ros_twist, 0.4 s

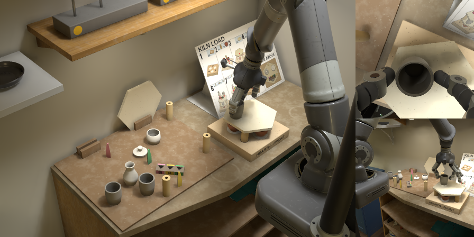R 528 -210 159, 19 6 -98, 33 -94 0, 56, tips 0 -41 176, 30 109 170, 0 38 178, -30 97 175. Base. Camera -350 920 1163, 58 -55 -60, -69 -73 1

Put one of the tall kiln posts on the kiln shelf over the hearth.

twist: {linear: {x: 0.000, y: 0.000, z: 0.027}, angular: {x: 0.00, y: 0.00, z: 0.00}}
gripper: {position: 0.065}
thumb: {thumb_x: 0.000, thumb_y: 0.002, thumb_z: 0.000}
index: {index_x: 0.000, index_y: 0.017, index_z: -0.013}
middle: {middle_x: 0.000, middle_y: 0.000, middle_z: 0.000}
ring: {ring_x: 0.000, ring_y: 0.041, ring_z: -0.027}
cmd_vel: {linear: {x: 0.000, y: 0.000}, angular: {z: 0.000}}
